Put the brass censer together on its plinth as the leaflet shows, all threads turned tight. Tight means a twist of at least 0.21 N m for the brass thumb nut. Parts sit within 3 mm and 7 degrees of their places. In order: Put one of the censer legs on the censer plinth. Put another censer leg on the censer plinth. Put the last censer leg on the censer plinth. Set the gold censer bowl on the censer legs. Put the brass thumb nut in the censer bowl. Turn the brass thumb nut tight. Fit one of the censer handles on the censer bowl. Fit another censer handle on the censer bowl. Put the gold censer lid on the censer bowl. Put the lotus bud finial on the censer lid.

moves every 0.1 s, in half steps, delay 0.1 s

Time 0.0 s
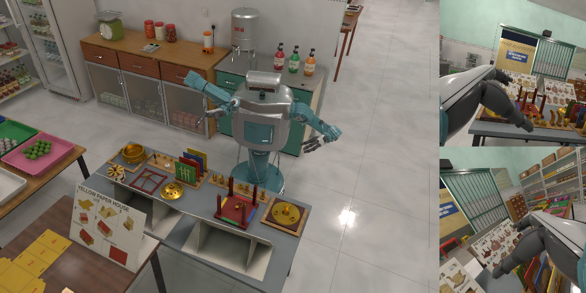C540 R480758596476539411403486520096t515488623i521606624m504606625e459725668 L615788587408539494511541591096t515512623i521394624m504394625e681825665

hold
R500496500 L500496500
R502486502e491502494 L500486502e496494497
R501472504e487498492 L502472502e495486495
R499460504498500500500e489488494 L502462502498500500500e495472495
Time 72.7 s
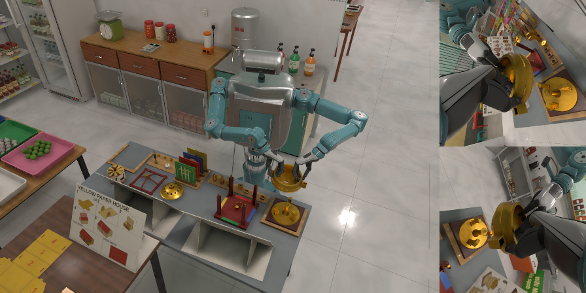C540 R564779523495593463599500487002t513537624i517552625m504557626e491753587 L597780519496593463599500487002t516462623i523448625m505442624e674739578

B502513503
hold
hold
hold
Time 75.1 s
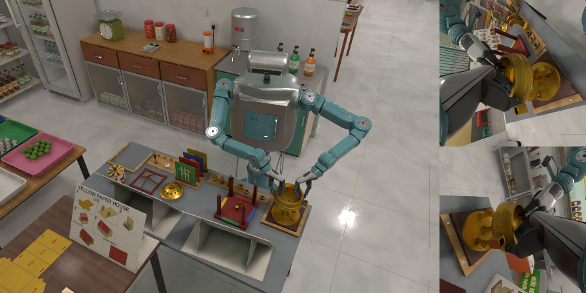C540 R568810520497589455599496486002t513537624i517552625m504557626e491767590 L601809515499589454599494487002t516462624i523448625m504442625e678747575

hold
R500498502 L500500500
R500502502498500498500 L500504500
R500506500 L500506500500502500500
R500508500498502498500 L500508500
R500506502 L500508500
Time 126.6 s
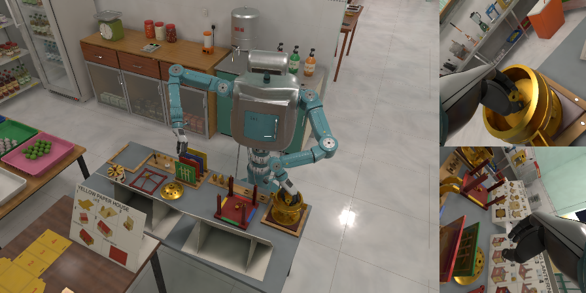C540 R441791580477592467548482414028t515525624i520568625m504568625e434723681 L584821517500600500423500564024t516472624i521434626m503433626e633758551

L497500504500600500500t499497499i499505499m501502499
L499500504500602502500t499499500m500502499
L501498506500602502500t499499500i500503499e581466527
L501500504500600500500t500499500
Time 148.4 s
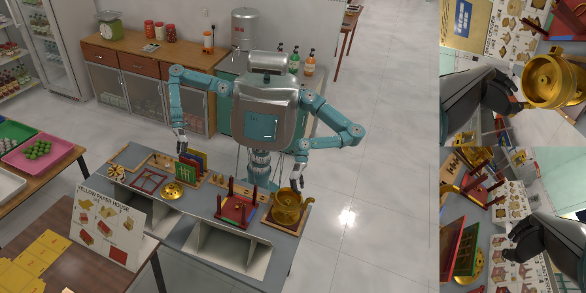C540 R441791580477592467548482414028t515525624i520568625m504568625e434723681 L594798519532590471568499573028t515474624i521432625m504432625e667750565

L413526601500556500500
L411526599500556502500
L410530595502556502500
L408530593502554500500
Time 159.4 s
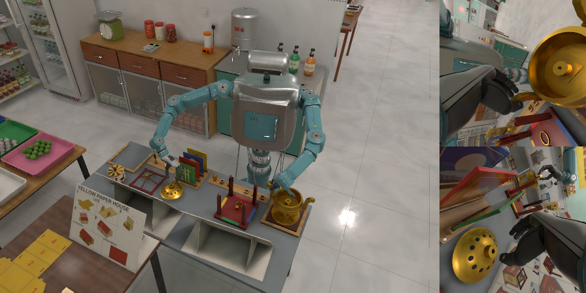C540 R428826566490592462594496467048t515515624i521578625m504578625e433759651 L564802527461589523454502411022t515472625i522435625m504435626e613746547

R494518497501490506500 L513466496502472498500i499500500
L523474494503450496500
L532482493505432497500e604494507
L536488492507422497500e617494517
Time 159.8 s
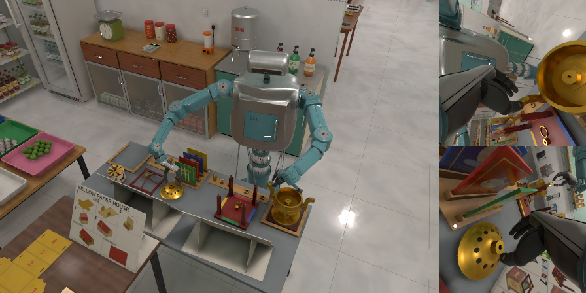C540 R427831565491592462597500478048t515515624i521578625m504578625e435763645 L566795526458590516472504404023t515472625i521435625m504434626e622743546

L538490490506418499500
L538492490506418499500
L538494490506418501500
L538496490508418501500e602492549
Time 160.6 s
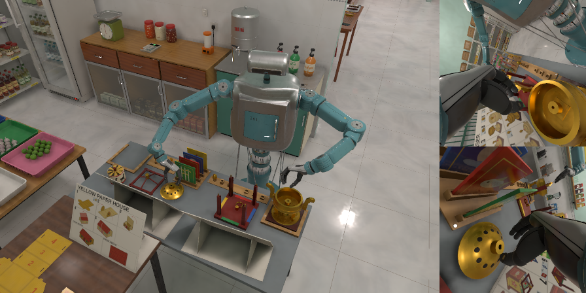C540 R427831565491592462597500477048t515515624i521578625m504578625e435762645 L582792520467591475578511438023t515472625i521435625m504434626e666740562

L545498483506418503500
L548496481503420505500
L550494482503426507500
L550492482503438507500
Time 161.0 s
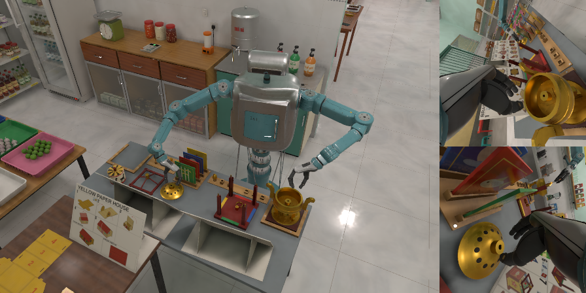C540 R427831565491592462597500477048t515515624i521578625m504578625e435762645 L592791516484591463599515493023t515472625i521435625m504434626e678737574

L545492483501458504500
L535496485500476502500
L520498491
hold
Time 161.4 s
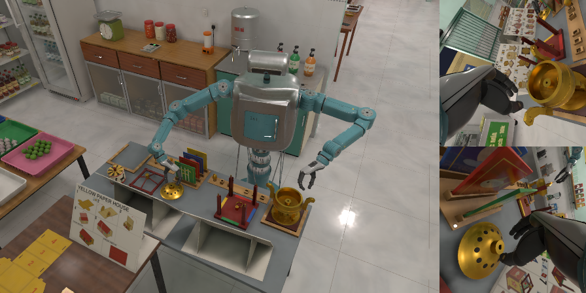C540 R427831565491592462597500477048t515515624i521578625m504578625e435762645 L602790513493591460595518525023t515472625i521435625m504434626e683736581

hold
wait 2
R500506500
R500512500
R500522500
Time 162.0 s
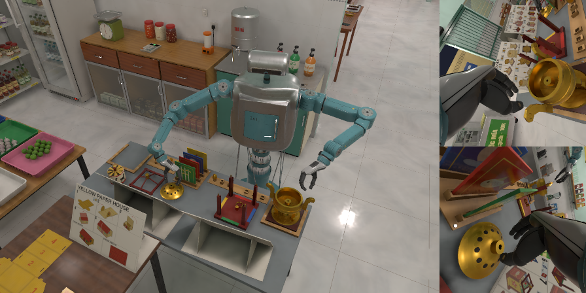C540 R427832565491592462597500477048t515515624i521578625m504578625e435763645 L603789512494591460595518526023t515472625i521435625m504434626e683736581

R500526502t500504500i500497500m500497500
R502528500t500506500i500495500m500495500
R500524500m500495500
R500516500t500501500i500495500m500495500
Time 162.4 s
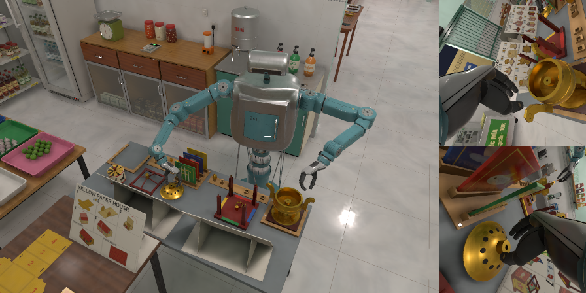C540 R427837565491592462597500477043t515518624i521576625m504576625e437765643 L603790512494591460595518526023t515472625i521435625m504434626e683736581

R502510500502498498500t500499500i500496500m500495500
Ri500496500m500495500
R500502498500500500500i500496500m500495500
Ri500496500m500495500
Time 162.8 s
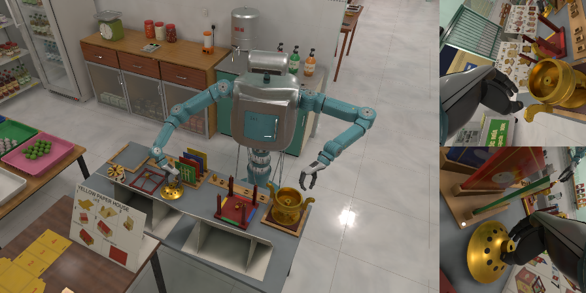C540 R427839565492592463598500478038t514517624i521571625m504570625e438767641 L603790512494591460595518526023t515472625i521435625m504434626e683736581

R500500500i500496500m500495500
Ri501496500m500494500
Ri501496500m500494500
Ri500496500m500494500
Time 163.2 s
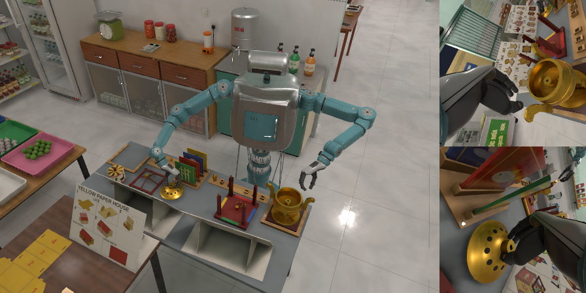C540 R427839565491592462597500478032t514517624i521566625m504564626e438767642 L603790512494591460595518526023t515472625i521435625m504434626e683736581

Ri500496500m500494500
Ri500495500m500499499
Ri500495500m500500499
Ri500495500
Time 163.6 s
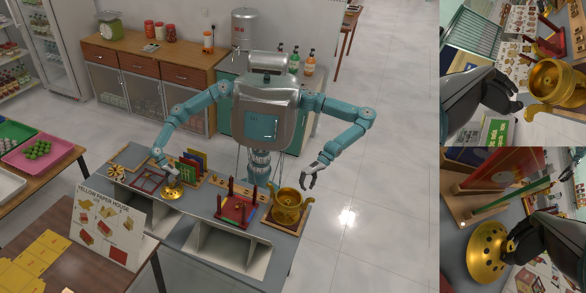C540 R428839565492592462597500478028t515516624i521561626m504559626e438767642 L603790512494591460595518526023t515472625i521435625m504434626e683736581

Ri500494500
Ri500493499
Rt501507500i500496499m500499500
Rt501514499i499492497m500497499
Rt502521496i499488495m501495498
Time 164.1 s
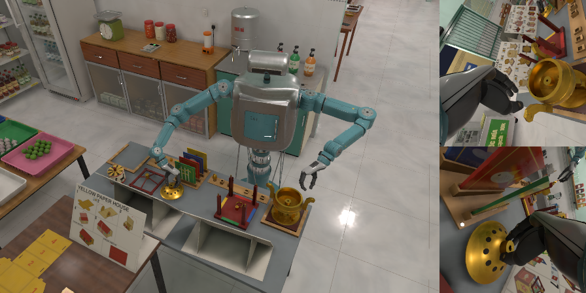C540 R428839565492592462597499478027t515516624i522558626m504559625e438767642 L603790512494591460595518526023t515472625i521435625m504434626e683736581

Rt502522495i499486494m501494497
Rt502523495i499484494m501492497
Rt502522495
hold
R500500500 L502500502
R500484500 L515500510
R500462500t501520496i498487495m500493497 L533500522500498500500
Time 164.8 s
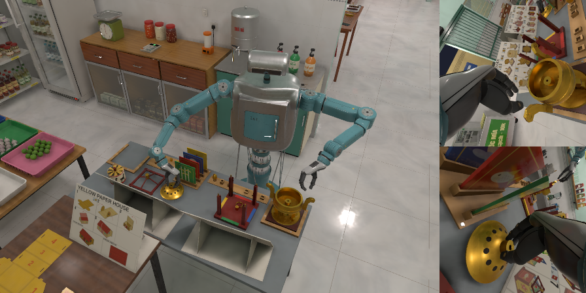C540 R427839565492592462597499478024t515519625i522558626m504558625e438766642 L603790513494591460595518526023t515472625i521435625m504434626e684736581

R500438500t501517497i498488496m500494498e481464519 L557498536
R500426500t501519496i499487495m500493497 L576498547
R500420502t501521495i499485494 L583500552
R502418500t501522495m500492497 L579500551e528496588
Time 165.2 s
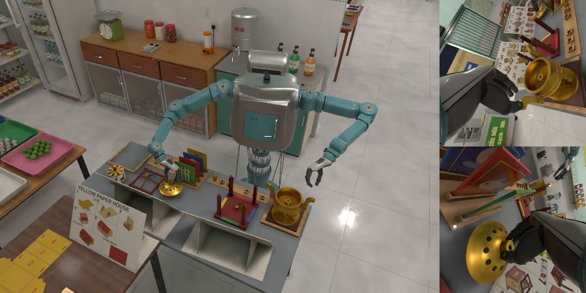C540 R427828565491592462597500478024t515519625i521558626m504558626e435760645 L614789519494591460595518527023t515472625i521435625m504434626e690735593

R502418498 L560500540e521500572
R507418497 L542500527e510504548
R518408491 L522500514
R532396487
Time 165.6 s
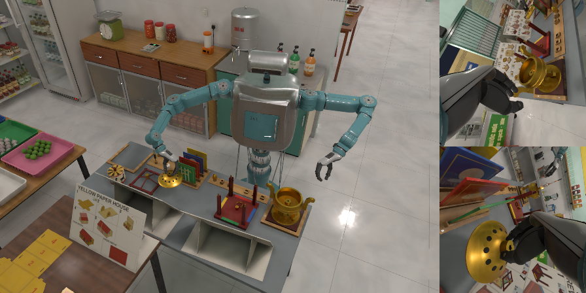C540 R428811565491592462597500477024t515519625i521558626m503558626e432753650 L627789528494591459595518527023t515472625i521435625m504434626e694735608

R548392481
R558394477
R571402473
R580410470e500482476
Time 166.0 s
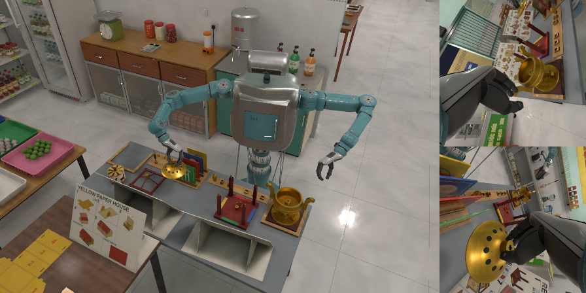C540 R437790561491592462597500477024t515519625i521558626m503558626e430747650 L628789529494591460595518527023t515472625i521435625m504434626e694735609

R588420468e502482464
R593426464e506486452
R599434463e511492443
R601440462e514490437
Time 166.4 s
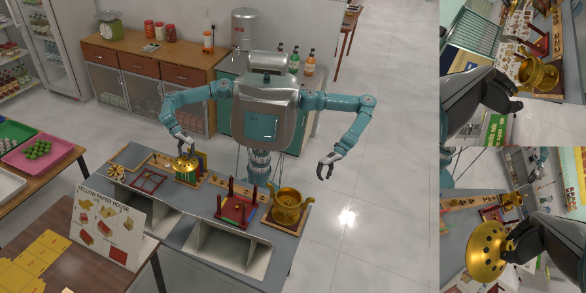C540 R455773554491592462597500477024t515519625i521558626m503558626e431744642 L628789528494591460595518527023t515472625i521435625m504434626e694735609

R604446460e519488432
R608452461e524486429
R610458461
R612464461
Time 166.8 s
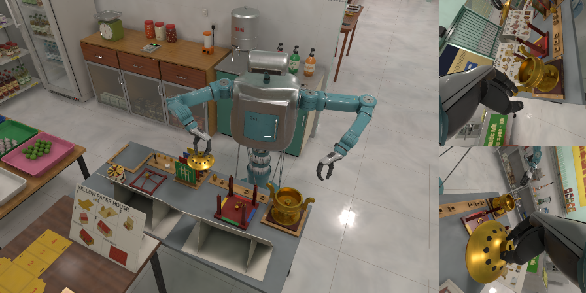C540 R477761546491592463597500477024t515519625i521558626m503558626e435742628 L628789528494591460595518527023t515472625i521435625m504434626e694735609

R612468459
R614472460t500522495m501492496
R614478462
R616484462e562480429
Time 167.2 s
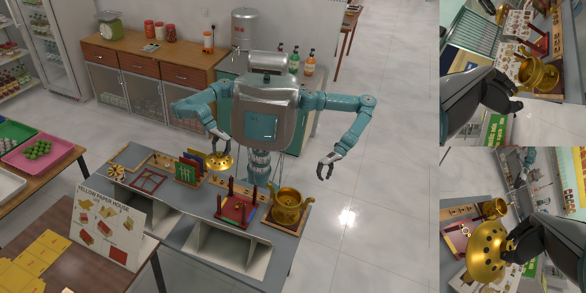C540 R500755537491592463597500478024t515519625i521558626m504558626e444739611 L628789528494591460595518527023t515472625i521435625m504434626e694735609

R616490462e567480434
R616496462e573482437
R617502464e581486440
R617508464e586492447
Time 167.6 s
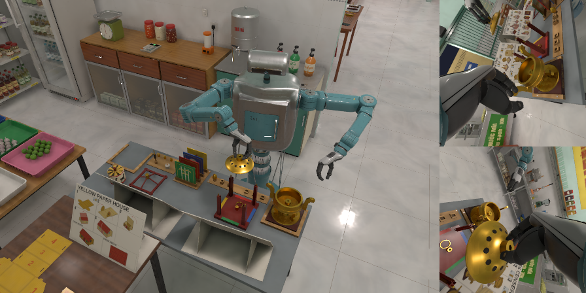C540 R525753529491592463597500478024t515519625i521558626m504558626e459735596 L628789528494591460595518527023t515472625i521435625m504434626e694735609

R615514466e589494454
R615524468e590498460
R612534469e593506466
R610544471e594508473
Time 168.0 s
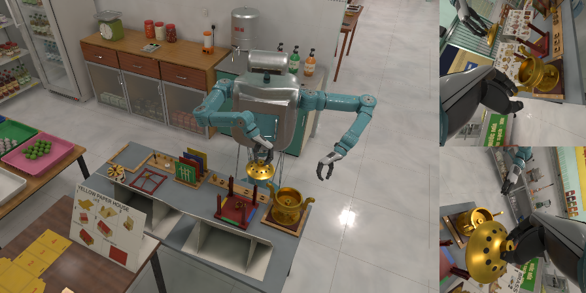C540 R550757522491592463597500478024t515519625i521558626m504558626e478733586 L628789529494591460595518527023t515472625i521435625m504434626e694735609

R605556476e586494481
R598568481e579480488
R585580487e572494493
R572590493e565526496
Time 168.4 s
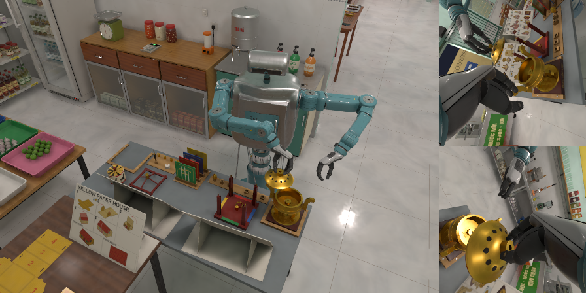C540 R572768517491592463597500478024t515519625i521558626m504558626e497732581 L628789528494591460595518527023t515472625i521435625m504434626e694735609

R555598501e551550500
R539596506e536558504
R523578510e517548505
R511554510e508532503
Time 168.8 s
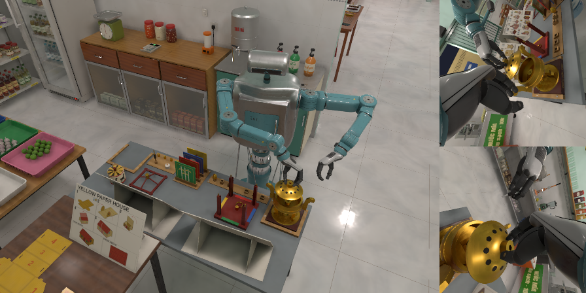C540 R585788516491592462597500478024t515519625i521558626m504558626e509740581 L628789528494591460595518527023t515472625i521435625m504434626e694735609

R503526505e502514502
R500508502
hold
hold
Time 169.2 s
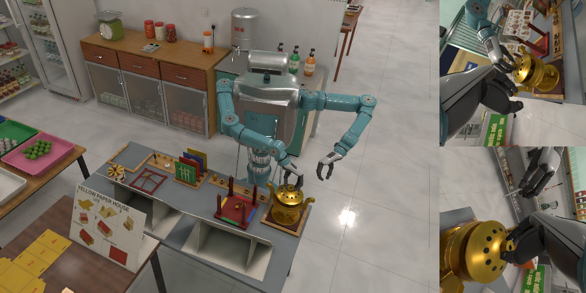C540 R586795517492592462597500478024t515519625i521558626m504558626e510744582 L628789528494591460595518527023t515472625i521435625m504434626e694735609

hold
Rt499522495i499486495
hold
hold
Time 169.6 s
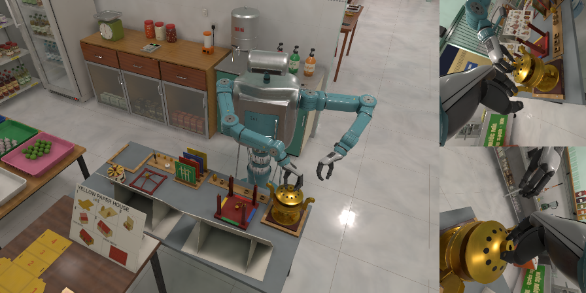C540 R586796517492592462597500478024t514519625i521558626m504558626e510745582 L628789528494591460595518527023t515472625i521435625m504434626e694735609

R500500500500498500500
R500504500500496500500
R502508500
R502508502502496500500
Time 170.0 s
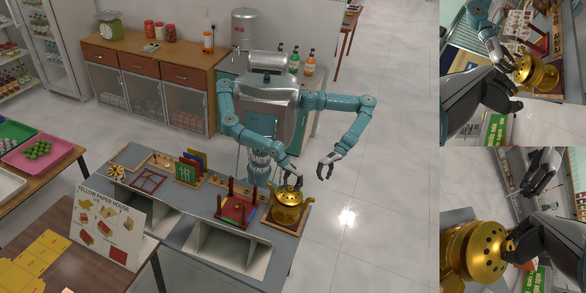C540 R586796517492592462598500479024t514519625i521558626m504558626e510745582 L628789528494591460595518527023t515472625i521435625m504434626e694735609

R502508502
R500508500
R500508500
R500508502
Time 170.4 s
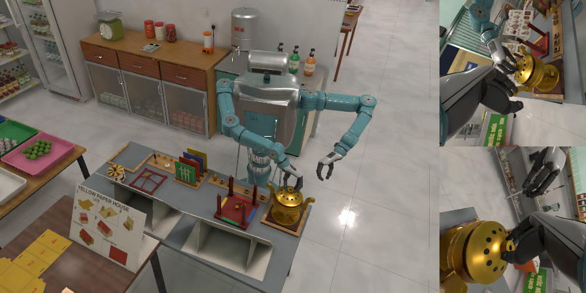C540 R586799517493593463598500481024t514519625i521558626m504558626e510746582 L628789528494591460595518527023t515472625i521435625m504434626e694735609

R502508502
R500508500
R500506500
Rt502522495m501491495
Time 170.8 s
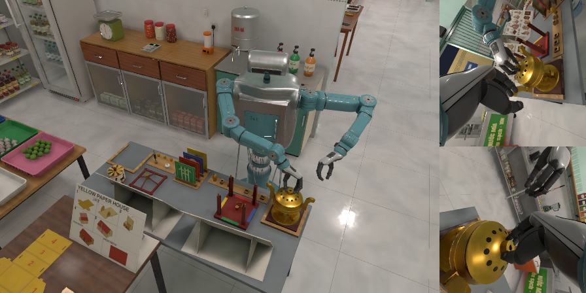C540 R586801517493593463598500481024t514519625i521558626m504558626e511748583 L628789528494591460595518527023t515472625i521435625m504434626e694735609

R500500500
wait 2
R500502500t500511498i500493498m500496498 Lt500505500i500494500m500495499
Rt499500500i500499500m499500500 Lt500511500i500489500m500490499
R500502500500500500500t500499500i500501500m500501500 Lt500511500i500489500m500489500
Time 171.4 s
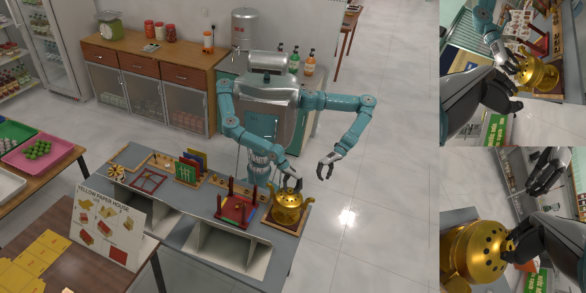C540 R586801517493593463598500481024t514519625i521558626m504558625e511748583 L628789528494591460595518527025t515473625i521434625m504433626e694735609

Rt500499500i499502500m500502500
Rt500499500i500503500m501502500 Lm500497500
Rt500498500i500503500m500503500
Rt501494500i500513499m500512500
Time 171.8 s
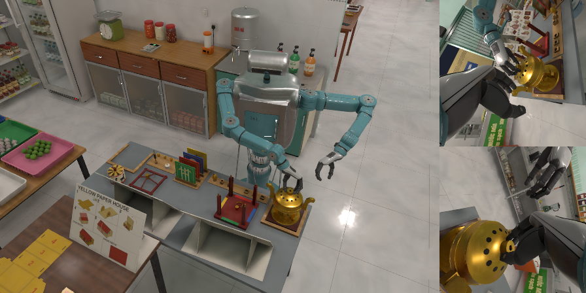C540 R586801517493593463598499481029t514516625i521560626m504560626e511748583 L628789529494591460595518527046t515483625i521423625m504422625e694735609

R500500500t501493500i500519498m500515500
Rt501497500
Rt500502500i500507500
Rt500505500i500500501
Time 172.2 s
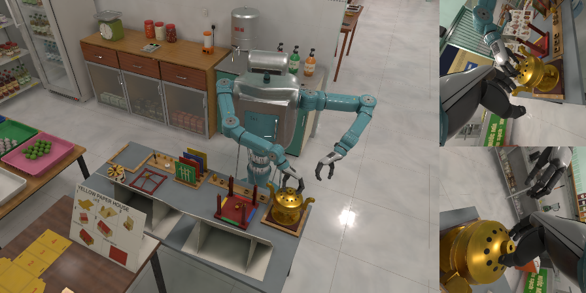C540 R586801517493593463598500481050t515510625i521576625m504574626e511748583 L628789528494591460595518527046t515484625i521423625m504422625e694735609

Rt500505500
Rt500504500
hold
hold
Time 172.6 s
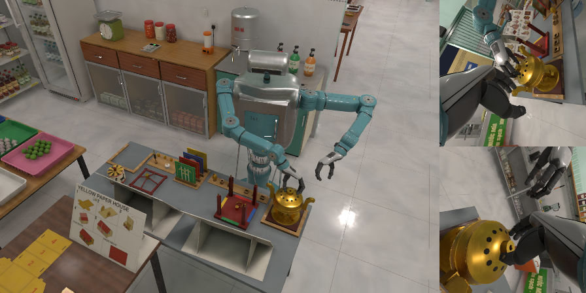C540 R586801517493593463598500481045t515516625i521576626m504576626e511748583 L628789528494591460595518527047t515484625i521423625m504422625e694735609

hold
R500496500t500501500
R500488500
R500476500t500502500 L489504504
R500466500 L472508512500504498500
R487466506500502500500t500502499 L448514522502510498500
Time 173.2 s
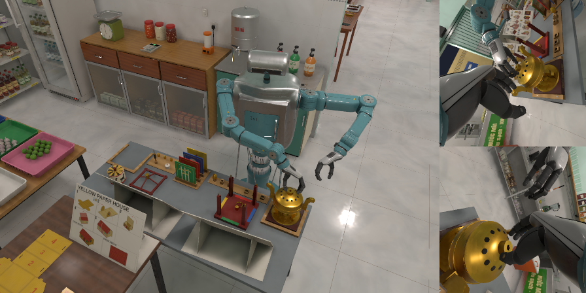C540 R586799517493593463598500481045t515516625i521576626m504576626e510747582 L627789529494591460595518527047t515484625i521423625m504422625e694735609

R465472515500506498500t500500499 L422522530500514498500
R435478526498512498500e413480498 L403528539500518498500
R409482538499516496500e383478508 L389530545500520498500
R391486545501518496500 L383530548500522498500
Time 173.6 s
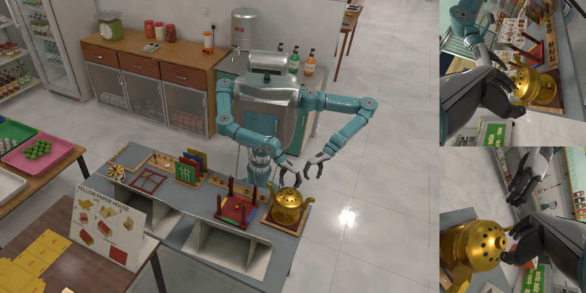C540 R579792520492592462597499476043t515518624i521576626m504576626e500743582 L612794535492592461597516518047t515484625i521423625m504422625e692735601

R385490550501518496500 L381530550501524496500
R380492552501520496500 L383530550499526496500
R380492552501520496500 L383530548498526498500
R380492552500520498500 L383530548500526498500e419534402
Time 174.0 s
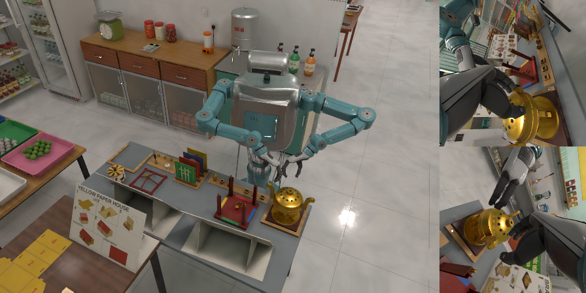C540 R556790531490592463593495464044t515517624i521576626m504576626e473742588 L587800545488592463599513500047t515484625i521423625m504422625e683739581

R381494550500520498500 L383530548500526498500e404538407
R381496550501522496500 L383530548498528498500e392538416
R380496552501522496500 L383532548499530496500
R380496552498520498500e417492602 L383532548499530496500
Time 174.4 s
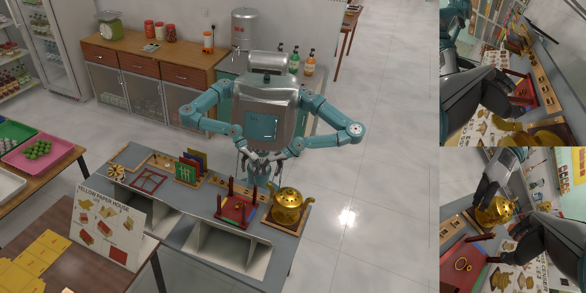C540 R531788541487592463586492450044t515517624i521576626m504576626e451742603 L562807555483592465598511481047t515484625i521423625m504422625e663747561

R378498551498520498500e425490612 L383530548498530498500
R380498552498520498500e436490617 L385530548496530497500
R380498552500520498500e448490621 L385532550496532497500
R381498550499520496500e459484627 L383532548496534497500
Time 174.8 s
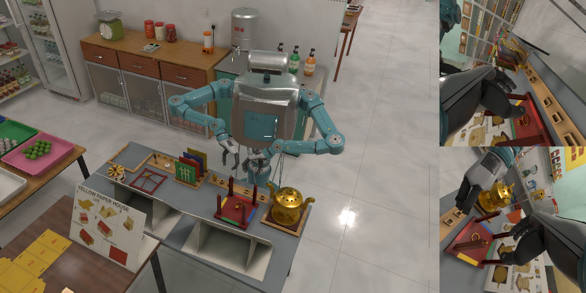C540 R505787552484592464578489438044t515517624i521576626m504576626e435741627 L537814565478592468591508460047t515484625i521423625m504422625e636753550

R381500550499522496500 L383532548498534498500
R382500552498522498500 L385532548498534498500
R382500552498520498500 L387536549496536497500
R383502550498520498500 L392536543494538497500e362482537
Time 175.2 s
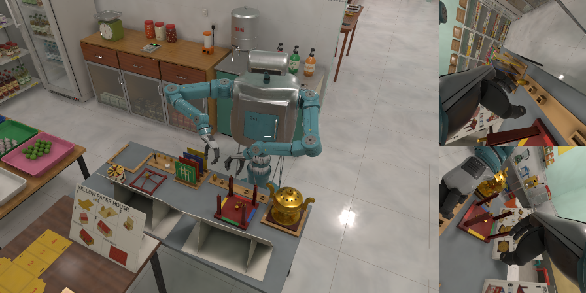C540 R480787563481592465567486427044t515517624i521576626m504576626e429738654 L512821576473592473579505439047t515484625i521423625m504422625e607753549

R381504550498520498500 L401534537494538497500e393524550
R385506548498520498500 L423530528496534499500e433560552
R396506544496518499500 L452526521498528500500e464566545
R415508537498514500500 L476518510498518500500e483546530
